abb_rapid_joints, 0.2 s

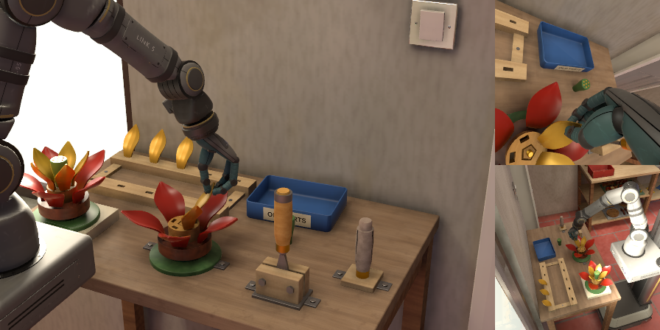R joints 31 15 4 118 -23 31 37, 396 -198 937, -26 17 -95, 62 -72 -30, 0, tips 14 34 103, 18 47 103, 4 45 100. Torso joints 574. Base. Camera -706 -826 1592, 81 40 -43, 44 -90 -1
MoveAbsJ [31.3,15.2,3.8,118.5,-23.0,31.4,37.4], vmax, fine, tool0;
g_MoveTo 0.0;
Set_thumb [14.1,34.4,103.0];
Set_index [18.3,47.1,103.4];
Set_middle [4.2,45.1,100.4];
Set_torso [573.9];
Set_base [0.0,0.0,0.0];

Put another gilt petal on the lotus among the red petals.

MoveAbsJ [31.9,15.3,4.5,118.5,-23.3,31.4,37.6], vmax, fine, tool0;
Set_thumb [14.7,41.1,101.0];
Set_index [17.9,42.8,101.7];
Set_middle [4.3,42.6,99.3];
Set_base [0.0,-0.1,0.0];
